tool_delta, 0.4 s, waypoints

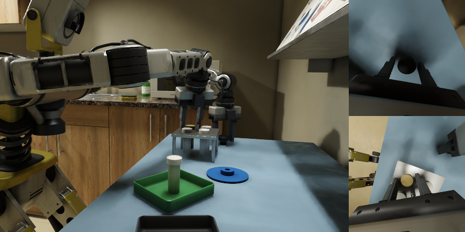R 54 148 830, -8 97 25, 95 0 32, 44. L 185 220 938, 0 100 0, 92 0 40, 60. Base. Camera 1062, 0 15 99, 100 -2 0

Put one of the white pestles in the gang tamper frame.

R500500501500500500498 L500500500 B500500500
